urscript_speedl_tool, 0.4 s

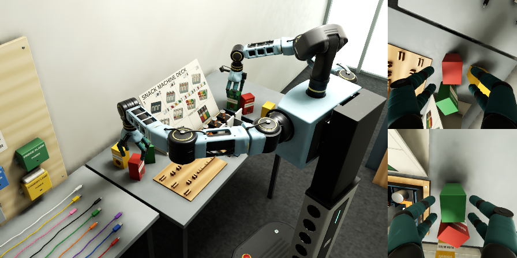R 217 1047 1601, 0 100 0, 47 0 88, 59, tips 18 -38 131, 19 38 131, -19 38 131, -19 -38 131. L -232 1015 1103, 0 100 0, -96 0 28, 64, tips 19 40 131, 19 -40 131, -19 -40 131, -19 40 131. Base. Camera 1948, 0 63 78, 100 -1 0

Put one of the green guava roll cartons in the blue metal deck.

speedl(in_tool([0.001, -0.001, 0.011, 0.00, 0.00, 0.00]), a=5) # right
rq_move(153) # right
set_thumb([0.000, 0.013, 0.000]) # right
set_index([0.000, -0.011, 0.000]) # right
set_middle([0.000, -0.011, 0.000]) # right
set_ring([0.000, 0.011, 0.000]) # right
speedl(in_tool([0.000, 0.000, 0.000, 0.00, 0.00, 0.00]), a=5) # left
rq_move(108) # left
set_thumb([0.000, 0.000, 0.000]) # left
set_index([0.000, 0.000, 0.000]) # left
set_middle([0.000, 0.000, 0.000]) # left
set_ring([0.000, 0.000, 0.000]) # left
set_base([0.000, 0.000, 0.000])
